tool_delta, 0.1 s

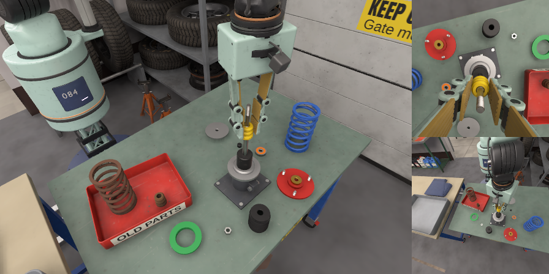R 77 409 438, 0 100 0, -94 0 -33, 31. Camera 665, -4 71 70, 100 6 0

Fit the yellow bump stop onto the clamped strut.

R500500539500500500496
